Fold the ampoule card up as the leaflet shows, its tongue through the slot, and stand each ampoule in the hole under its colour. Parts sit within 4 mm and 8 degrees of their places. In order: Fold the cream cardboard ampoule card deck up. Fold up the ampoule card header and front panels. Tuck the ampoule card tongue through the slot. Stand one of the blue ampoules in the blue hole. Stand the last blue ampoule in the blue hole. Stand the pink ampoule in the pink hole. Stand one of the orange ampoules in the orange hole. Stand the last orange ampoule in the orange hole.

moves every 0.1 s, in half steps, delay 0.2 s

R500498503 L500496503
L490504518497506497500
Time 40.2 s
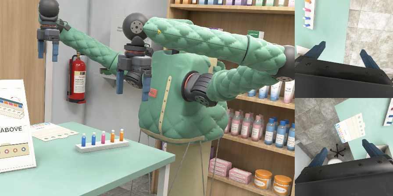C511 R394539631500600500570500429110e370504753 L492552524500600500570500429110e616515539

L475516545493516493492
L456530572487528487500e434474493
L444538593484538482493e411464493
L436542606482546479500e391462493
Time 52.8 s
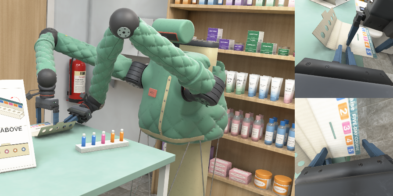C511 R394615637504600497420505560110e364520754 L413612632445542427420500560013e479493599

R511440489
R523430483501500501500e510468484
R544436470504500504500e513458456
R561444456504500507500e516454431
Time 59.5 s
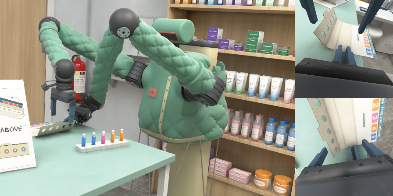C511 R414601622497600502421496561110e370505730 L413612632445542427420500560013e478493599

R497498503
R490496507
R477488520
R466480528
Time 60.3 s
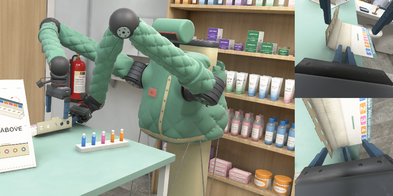C511 R406599628497600502421497561110e369506739 L413612632445542427420500560013e478493599

R462510530
R469516525
R477520517
R486520511
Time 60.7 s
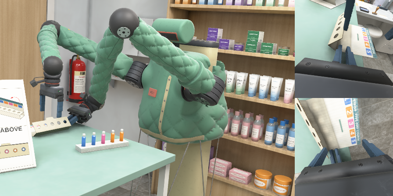C511 R397601635497600502421497561110e367510749 L413612632445542427420500560013e479493599

R496508504
R501492501e501496499
R506464497499500499500e506488503
R507448496497500497500e506488511
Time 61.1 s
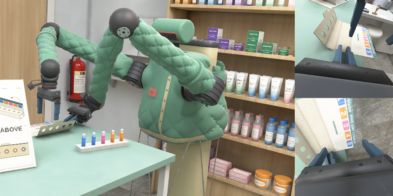C511 R394604637497600502421496561110e366513752 L413612632445542427420500560013e479493599

R503464497496500496500
R497500503496500496500
R493536504496500496500
R494558506497500494500
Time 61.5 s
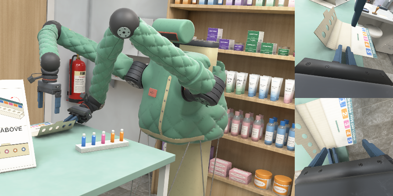C511 R395597637499600500421499561110e367510754 L413612632445542427420500560013e479493599

R499564504497500494500
R501560501e487532496
R504544499499500499500e492522489
R506530497e494514489
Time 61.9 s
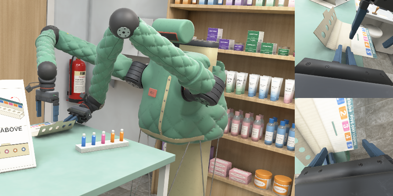C511 R393609637503600498421504561110e365517756 L413612632445542427420500560013e479493599

R503516497e496510493
R501510499
hold
R503500500
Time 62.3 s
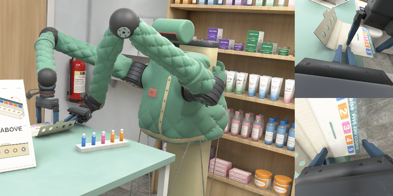C511 R394615637504600497421504561110e364519754 L413612632445542427420500560013e479493599

hold
hold
R501478499
R503456497
R510436490
